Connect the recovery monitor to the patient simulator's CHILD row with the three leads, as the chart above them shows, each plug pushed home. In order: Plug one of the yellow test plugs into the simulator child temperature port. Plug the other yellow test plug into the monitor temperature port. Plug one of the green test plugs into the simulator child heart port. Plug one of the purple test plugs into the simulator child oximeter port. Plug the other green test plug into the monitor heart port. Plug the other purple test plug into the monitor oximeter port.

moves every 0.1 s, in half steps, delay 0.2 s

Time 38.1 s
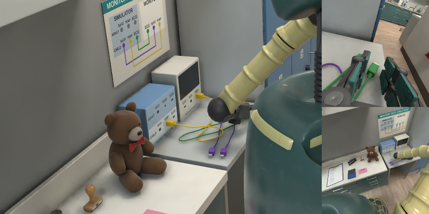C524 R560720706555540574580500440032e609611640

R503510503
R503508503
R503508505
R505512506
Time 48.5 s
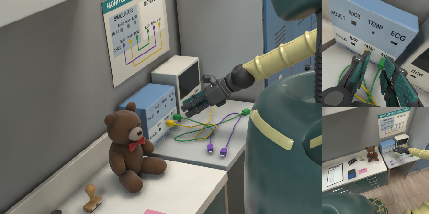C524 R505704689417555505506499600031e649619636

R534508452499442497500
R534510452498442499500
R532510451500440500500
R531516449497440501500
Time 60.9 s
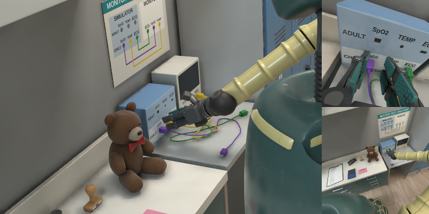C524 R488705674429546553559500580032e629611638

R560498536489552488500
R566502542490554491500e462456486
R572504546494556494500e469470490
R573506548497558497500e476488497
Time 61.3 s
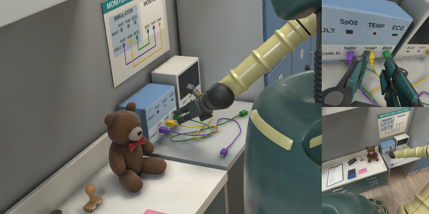C524 R501704681455556570584500554032e623599635

R576508551499558497500e479500502
R578508552501558498500e478504504
R578510552503558499500
R576512551503558499500
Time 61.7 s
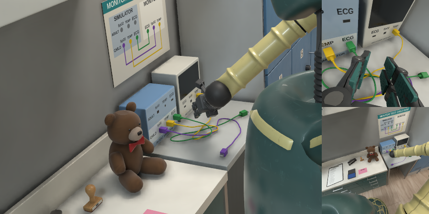C524 R518706691487557581599500515032e619598635

R577514549503558499500
R575516549507556498500
R571520548512554495500
R564522543515552492500
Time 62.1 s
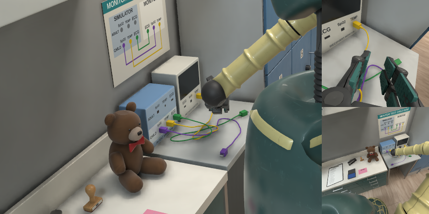C524 R535708702521555581597500474032e615602637

R552520535516546490500
R540516527516538490500
R526512519513528492500
R515508511510518495500
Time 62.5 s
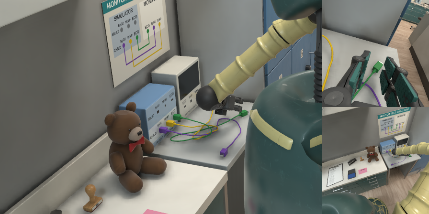C524 R547713710551545574583500444032e606610639

R505504504
R502502501503502499500
hold
hold
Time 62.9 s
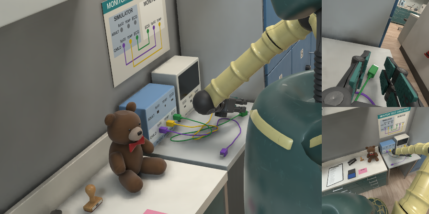C524 R549714712558540571578500437032e602613640

hold
hold
R500500500
R502504501
R504508501
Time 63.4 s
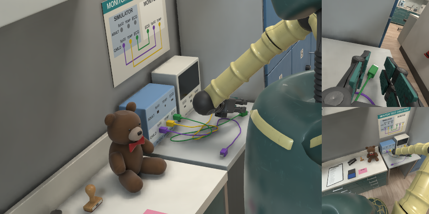C524 R549714712558540571578500437032e602613640

R505510504
R505510504
R503510503498500499500
R503508503
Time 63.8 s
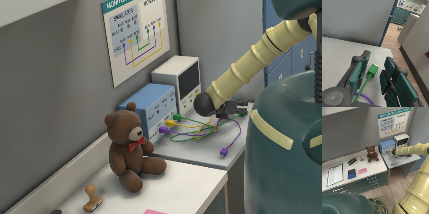C524 R550717713558540571578500437032e602614640

R503508503
R504508501
R503508503
R505508504
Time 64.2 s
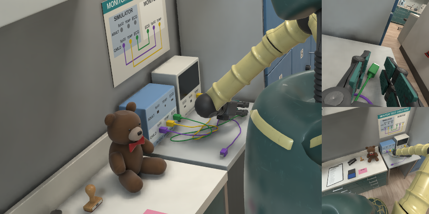C524 R551719713558541571578500437032e602616641

R505510504
R503510503
R503508505
R503508505
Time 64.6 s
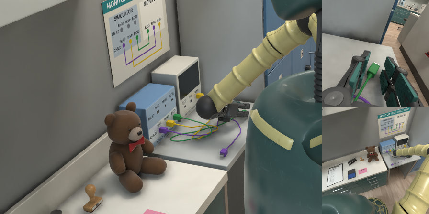C524 R552721714558541571578499437032e602617641

R505508506
R506512506
R500500500
hold
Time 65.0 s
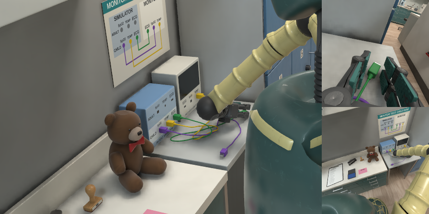C524 R552721715558540571578500437032e602618641

hold
hold
hold
hold
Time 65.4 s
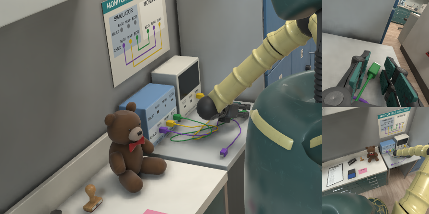C524 R552721715558541571578500437032e602618641

R500502500500500500468
hold
hold
hold
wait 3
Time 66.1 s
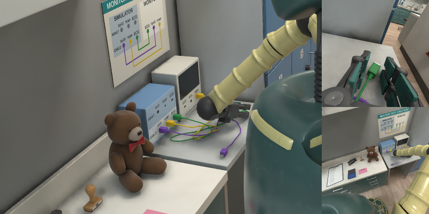C524 R552721715557540571578500437022e602618641

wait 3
R499494497
R497488497
R494476494497496501500
R490468493494490505500
